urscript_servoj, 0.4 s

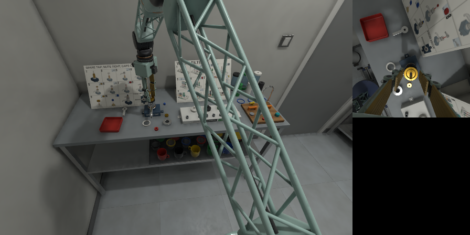R joints -18 48 80 0 53 -43, 898 282 149, 0 0 -100, 87 -48 0, 57. Torso joints 143. Camera 62 201 737, 72 -8 -69, -10 -99 0
servoj([-0.3144, 0.8316, 1.3887, 0.0003, 0.9199, -0.7511])
rq_move(172)
set_torso([0.143])

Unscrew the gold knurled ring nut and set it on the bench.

servoj([-0.3148, 0.8312, 1.3885, -0.0012, 0.9202, -0.0866])
